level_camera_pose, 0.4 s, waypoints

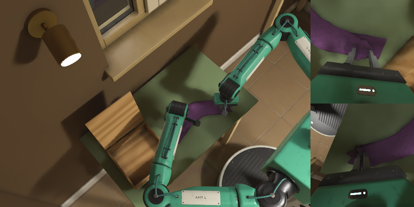R 244 1406 585, 0 100 -1, -100 0 5, 6. L 18 1393 488, 0 100 0, -58 0 -82, 40. Camera 1422, -6 91 40, 100 7 0
R561851396500600499400500505006 L505848372500600500442500418040

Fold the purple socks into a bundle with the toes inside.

R560851396500600499400500505006 L504847372501600500442500418040
